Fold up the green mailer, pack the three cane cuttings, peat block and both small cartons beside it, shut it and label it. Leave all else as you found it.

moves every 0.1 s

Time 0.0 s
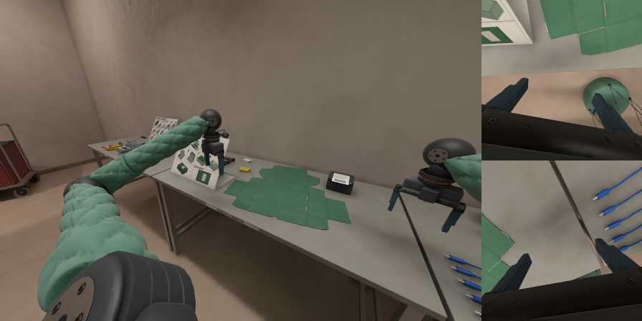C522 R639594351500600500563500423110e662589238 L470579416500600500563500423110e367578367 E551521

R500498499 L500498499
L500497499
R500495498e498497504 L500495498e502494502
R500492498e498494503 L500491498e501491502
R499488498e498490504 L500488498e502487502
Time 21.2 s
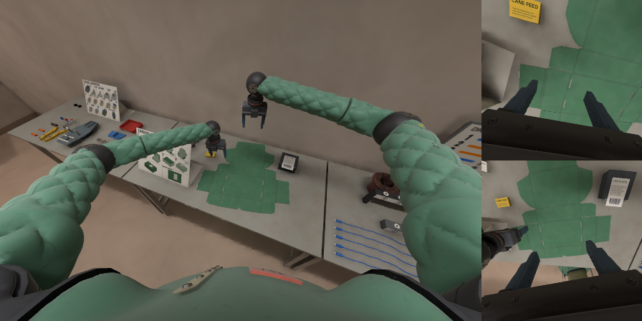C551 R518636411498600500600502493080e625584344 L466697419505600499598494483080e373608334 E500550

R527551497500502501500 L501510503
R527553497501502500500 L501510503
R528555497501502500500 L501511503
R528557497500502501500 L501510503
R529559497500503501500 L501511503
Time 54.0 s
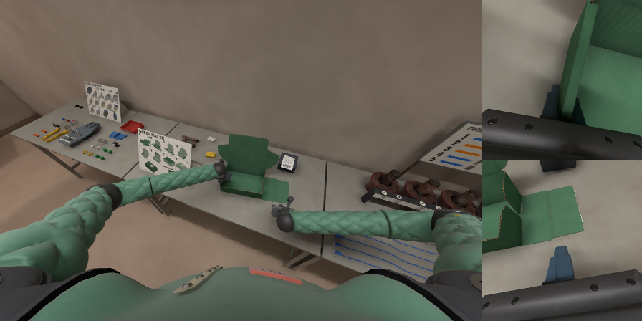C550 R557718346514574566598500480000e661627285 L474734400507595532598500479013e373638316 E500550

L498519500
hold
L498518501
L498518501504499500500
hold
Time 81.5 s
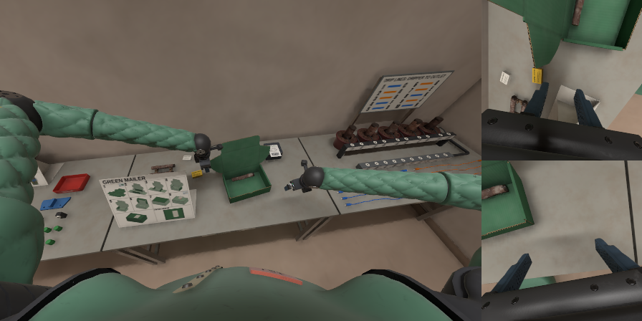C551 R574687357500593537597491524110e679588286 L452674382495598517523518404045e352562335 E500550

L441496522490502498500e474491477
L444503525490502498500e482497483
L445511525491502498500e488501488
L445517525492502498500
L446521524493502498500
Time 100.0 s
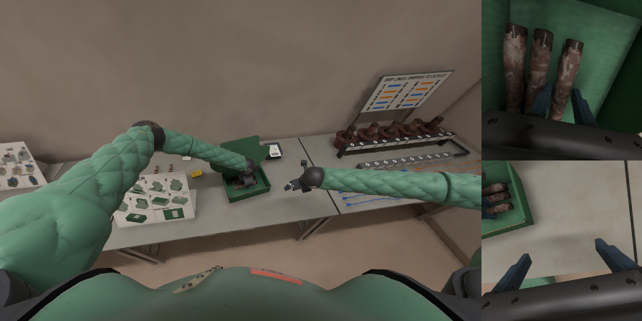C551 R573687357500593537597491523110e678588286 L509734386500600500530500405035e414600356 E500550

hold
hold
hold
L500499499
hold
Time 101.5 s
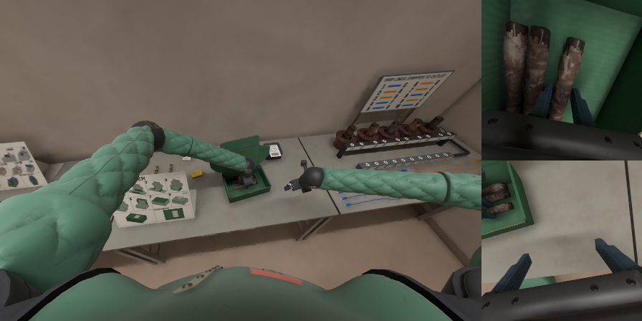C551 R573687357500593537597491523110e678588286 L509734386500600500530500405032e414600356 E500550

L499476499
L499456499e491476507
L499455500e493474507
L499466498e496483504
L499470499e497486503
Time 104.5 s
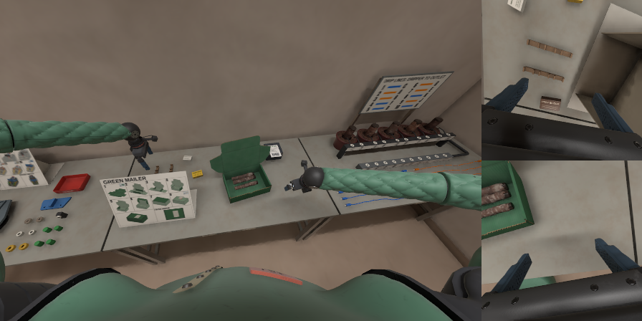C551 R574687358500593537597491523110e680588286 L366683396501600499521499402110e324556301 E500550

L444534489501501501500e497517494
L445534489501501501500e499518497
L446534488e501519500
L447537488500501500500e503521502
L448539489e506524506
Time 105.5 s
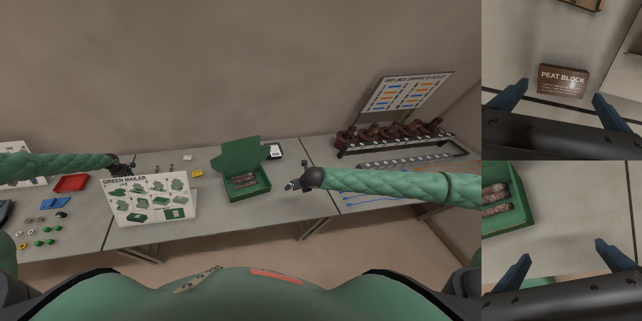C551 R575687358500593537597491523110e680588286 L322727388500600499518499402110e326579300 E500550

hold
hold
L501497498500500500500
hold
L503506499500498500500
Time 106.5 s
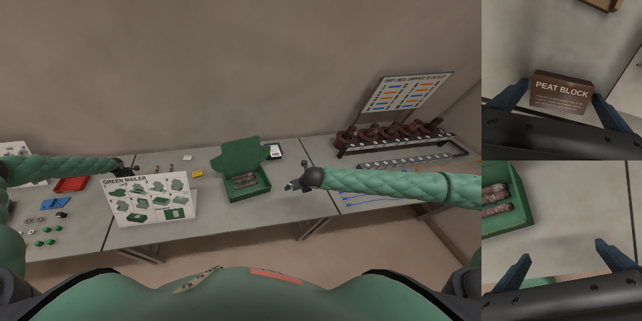C551 R575687357500593537597491524110e680588286 L323736388500600499525499403110e330585304 E500550

hold
hold
hold
L501497500
L501485500500500500492
L501464499
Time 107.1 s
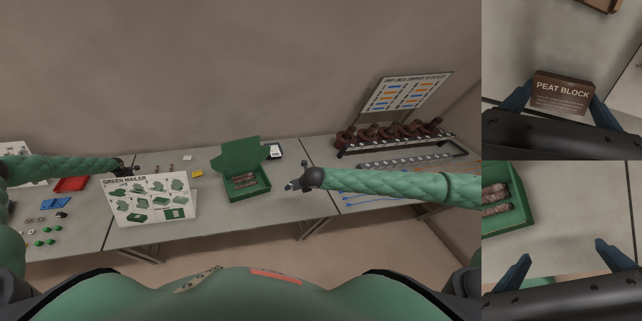C551 R575687358500593537597491524110e680588286 L323734388500600499525499403089e329584303 E500550

L501461498
L501479498
L501493499
hold
hold
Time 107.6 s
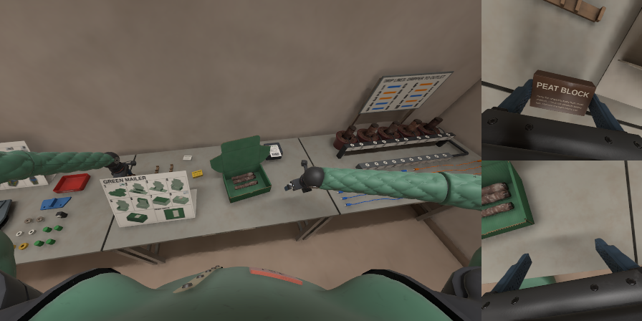C551 R575687358500593537597491523110e680588286 L323724389500600499525499403089e326578300 E500550

hold
L501497499501500500500
L502496498
hold
hold
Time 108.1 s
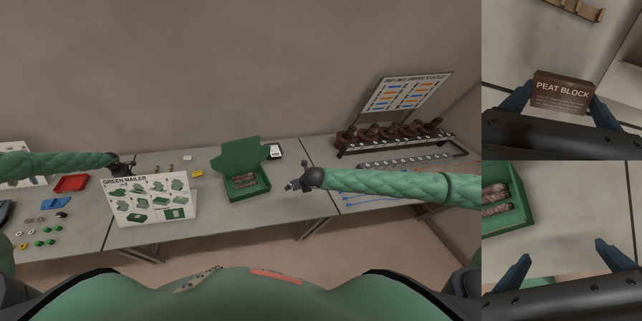C551 R575687358500593537597491523110e680588286 L324724388500600500525500403089e325577299 E500550

L501498499
hold
L505495500500501500500
L522478502500505500500
L540460504500510500500
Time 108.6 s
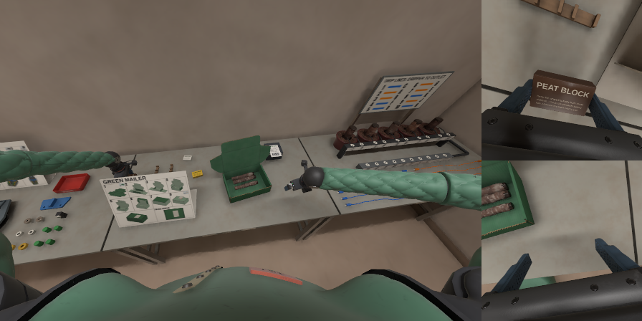C551 R575687358500593537597490524110e680588286 L328721389500600500522500402089e325575298 E500550

L548452505500512500500
L549453505500512500500e500481506
L549455506499512500500e503481509
L551456506499513500500e504485510
L553456506499514500500e506485513
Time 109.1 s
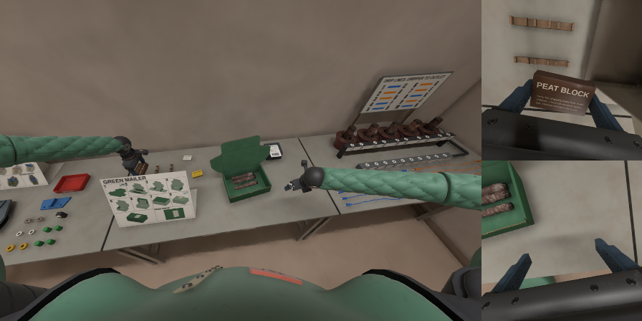C551 R574687358500593537597491523110e680588286 L354696393500600500498500400089e322563297 E500550

L553459504499513500500e507487514
L556460504500513499500e509487517
L558463502500514499500e512487521
L558466500500514500500
L560469498500513500500
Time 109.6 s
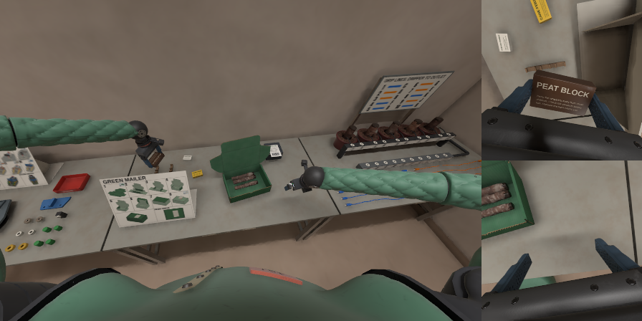C551 R574687358500593537597491523110e680588286 L384676395500600500473500404089e325555303 E500550

L563473496500513500500e518494529
L564476496500514500500e524492534
L565481493499514500500e525493535
L564485490499513499500e527496535
L564490489500513499500e530498536
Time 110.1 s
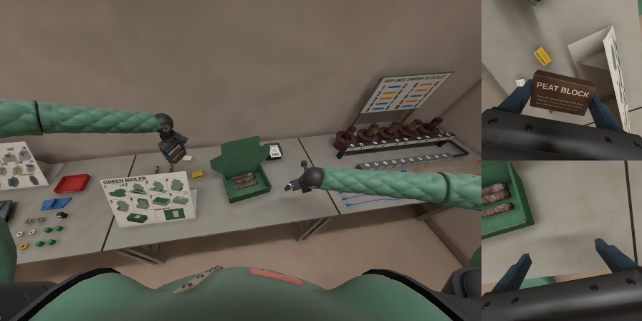C551 R574688358500593537597491523110e679588286 L418666392500600499449499414089e335551317 E500550

L566494487500514500500e534503538
L565499485500514500500e536504538
L565504484500513499500e541507539
L563509484500513499500e542510538
L561515483500513500500e546515537
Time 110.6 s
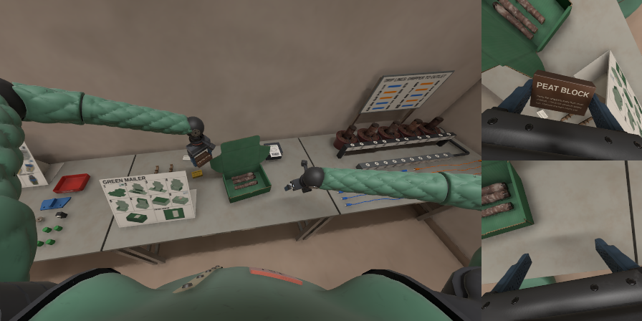C551 R574687357500593537597491523110e679588286 L451666385500600500431500428089e353551336 E500550

L560519483500513500500e549517536
L558526482500513499500e550523533
L553531483501513499500e550526529
L548536485501513499500e549528525
L545544486500514499500
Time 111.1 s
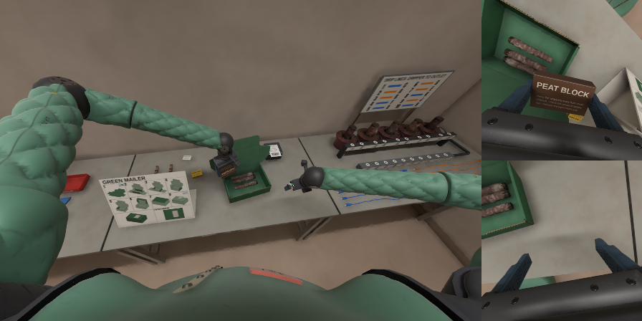C551 R574687357500593537597491523110e679588286 L485682375500600500414500450089e378562352 E500550

L539550489500514500500
L533554492501513500500e547540513
L525556495501512499500e542540508
L513554497501507499500
L503550499
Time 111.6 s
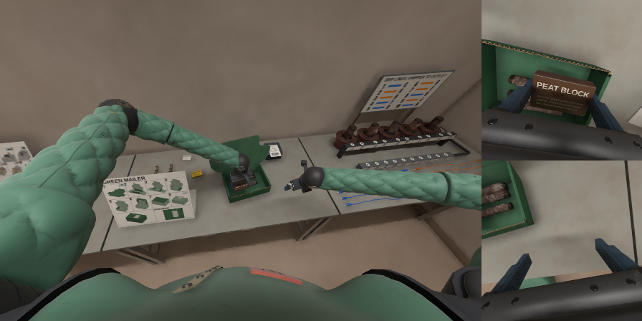C551 R573687357500593537597491523110e678588286 L501709372500600499405499470089e399582357 E500550

L498547500
L497544499500500500500e517532495
L497533499e514524496
L498518500e510515498
L499509501
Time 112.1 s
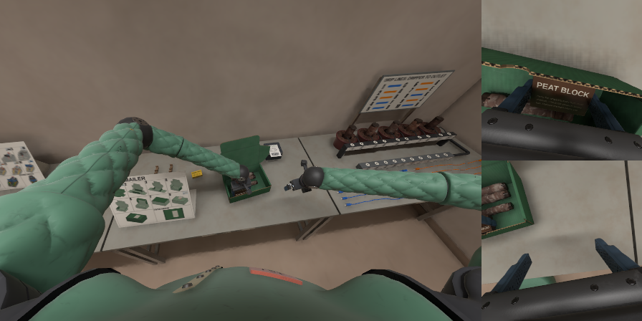C551 R573687357500593537597491523110e678588286 L501733372500600499405500470089e405596355 E500550

L498504503501500500514
L498500502500500500509
L498499499500500500500
L498498499
hold
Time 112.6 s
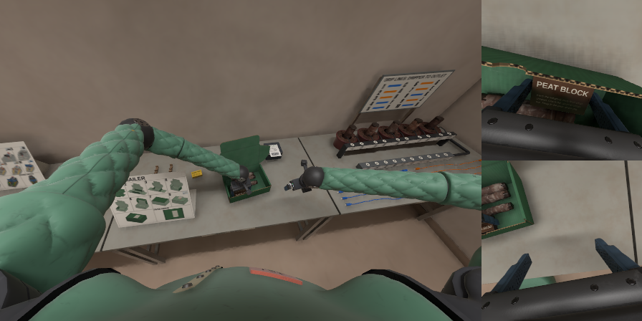C551 R573687357500593537597491523110e678588286 L500734373500600500405500470098e406596355 E500550

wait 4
L498499498
hold
hold
L499499499
hold
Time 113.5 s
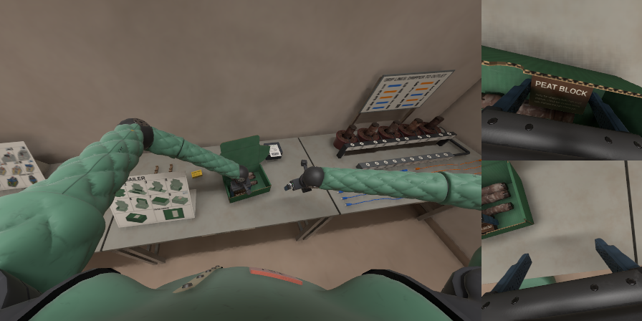C551 R573687357500593537597491523110e678588286 L500734373500600500405500470098e405597355 E500550

L499495499
L499477499
L499459499
L500457500e492475505
L499467499e498480505
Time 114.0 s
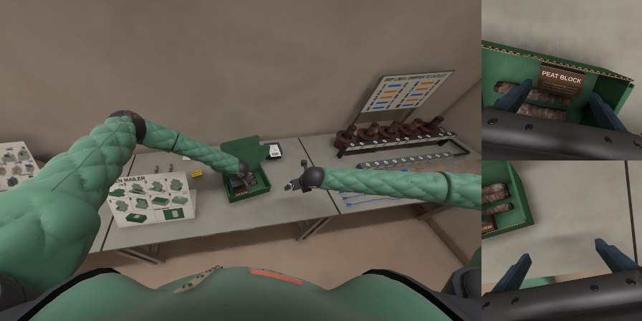C551 R573687357500593537597491523110e678588286 L500722373500600500405500470098e401588356 E500550

L499471499e498483504
L496470498e494484502
L483462496e479477498
L467454495e466468494
L459451497e459465490
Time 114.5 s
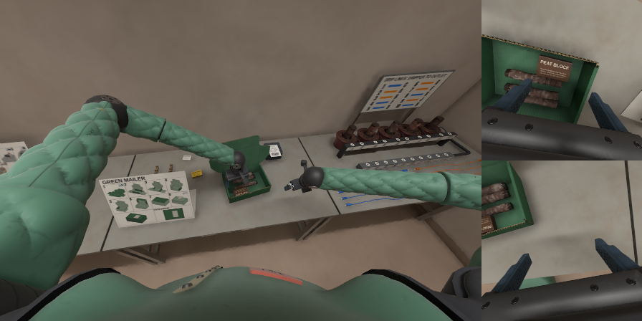C551 R573687357500593537597491524110e678588286 L493702371500600500405500470098e390574356 E500550

L457451502500500500508e459465487
L456452508e462467485
L457455514e463468483
L456460519499499500500e465474481
L453463523e466478480
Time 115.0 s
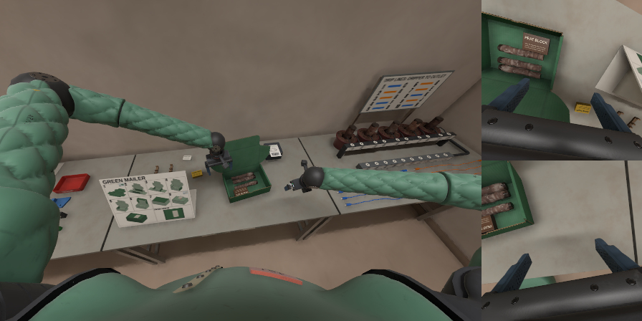C551 R574687357500593537597491523110e679588286 L470677378500600500405500470106e367555346 E500550

L451470526e469483479
L448477529e473489480
L449487532e481494485
L449497534e485500488
L452511533e491511493
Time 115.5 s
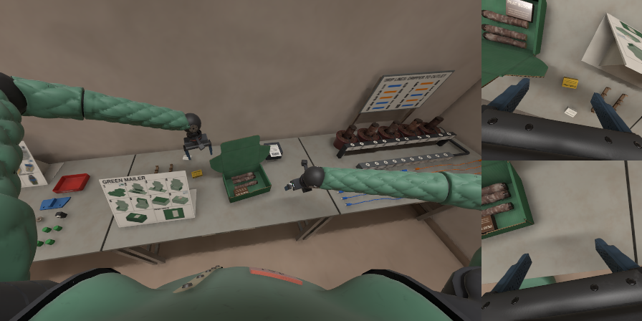C551 R574686357500593537597491524110e679587286 L446667393500600500405500469106e352548335 E500550

L456525530e498519499
Re498502504 L462539527e505525504
L472547522e512530509
L481555515501499500500e516536512
L488558510e521538514
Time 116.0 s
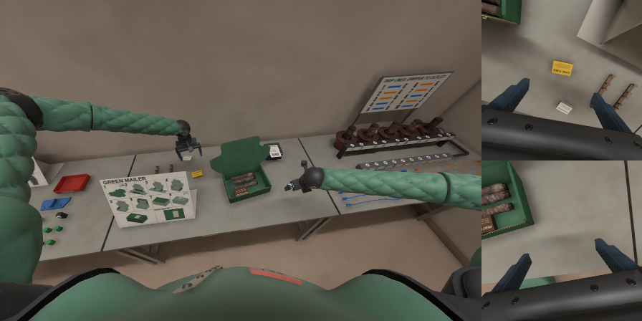C551 R574687357500593537597491523110e679588286 L426687408500600499405500469106e353561335 E500550

L495562505e525542515
L500561502e528542515
L502564498e529547513
L503558499e529545510
L503536498
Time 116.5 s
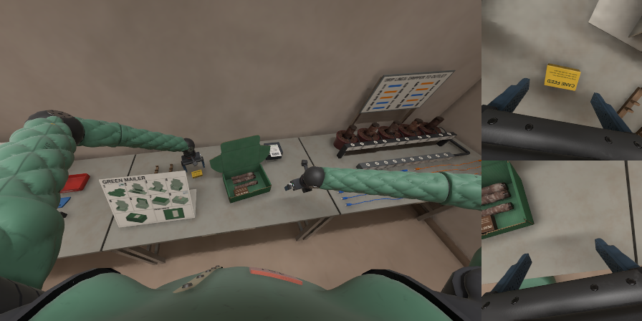C551 R574687357500593537597491523110e679588285 L424723411500600499405500468106e364581340 E500550

hold
L500499498
hold
hold
hold
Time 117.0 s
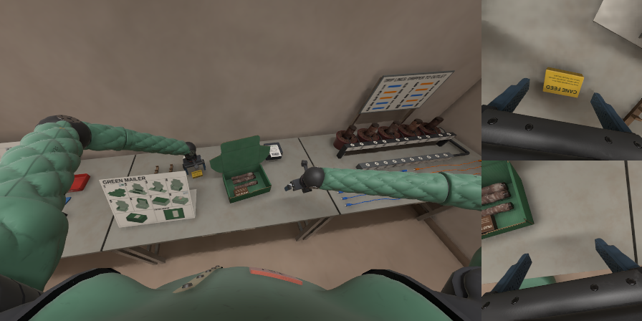C551 R574687357500593537597491523110e679588285 L425727411500600500405500468106e365583340 E500550

L500500500
hold
hold
L500498499
hold
hold
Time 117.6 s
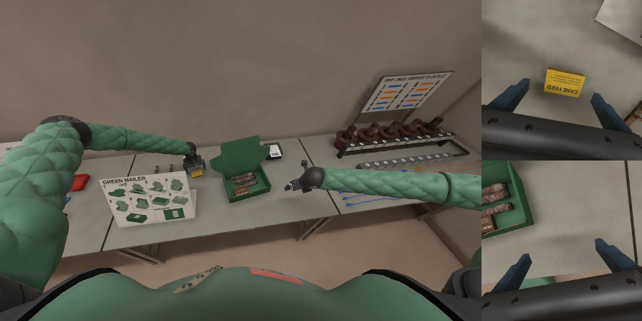C551 R574687357500593537597491523110e679588285 L425727411500600500405500468106e365584340 E500550

L499512496500499500500
L499524494500498501500
L499521494
L499509498501500500460
L499503499501500500460
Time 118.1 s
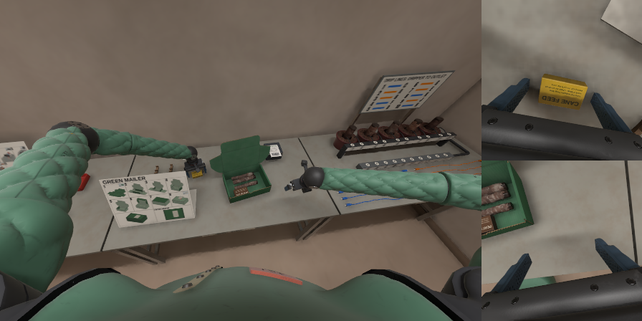C551 R574687357500593537597491523110e679588285 L425735409500600500406500467106e368589340 E500550

L499501498500500500460
L500499498500500500460
hold
hold
L499495499
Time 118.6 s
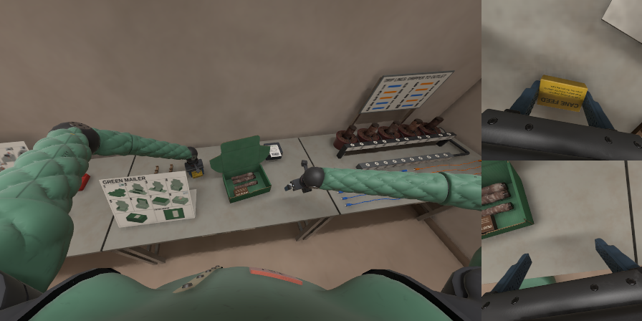C551 R574687357500593537597491523110e679588285 L425735410499600500406499467069e368589340 E500550

L499476499500500500494e498488503
L499460499e491477501
L500468499e495485501
hold
L499498499
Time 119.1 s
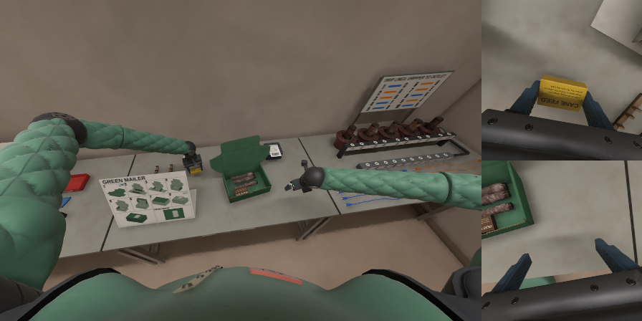C551 R574686357500593537597491523110e679588286 L425723409499600500406499467069e364581340 E500550

hold
hold
hold
L501472495
L502445491e478481488
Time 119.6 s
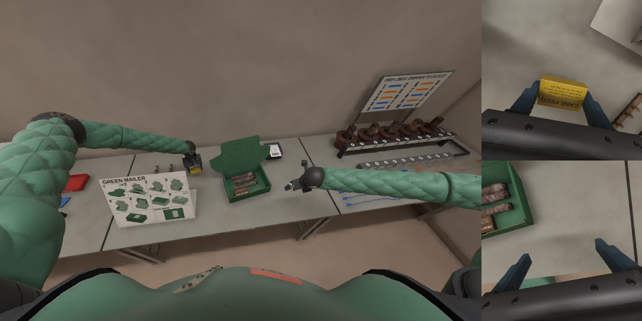C551 R574687357500593537597491524110e679587285 L425720408499600500406499467069e362578339 E500550

L503434489
L504437485
L508437484
L512440481e488472493
L518444476e493474496
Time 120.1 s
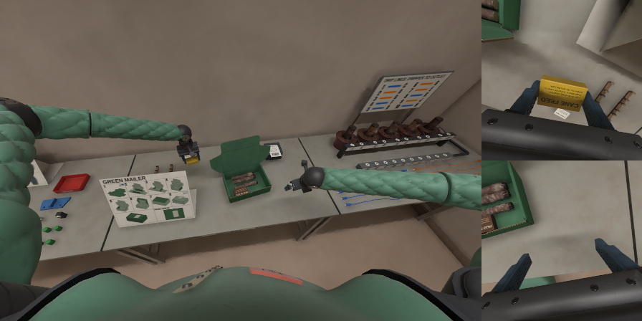C551 R574687357500593537597491523110e679588286 L429686402499600501406500467069e348562331 E500550

L525449471499501500500e496476498
L533460465e501483502
L541473461e509492509
L548487462e520500518
L550503465e529508525
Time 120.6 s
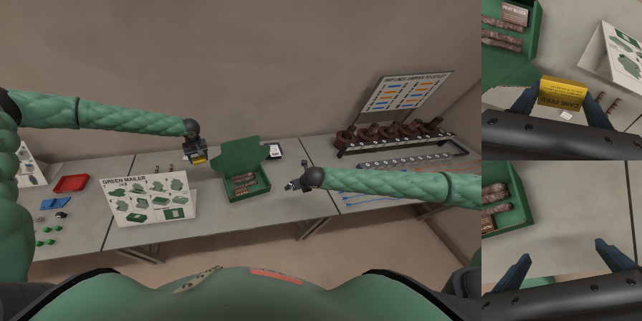C551 R574687357500593537597491523110e679588286 L448668384499600500405499468069e349554333 E500550

L553513470500501499500e536513529
L553520476
L553524482
L553528487500501500500
L554530493e554528529
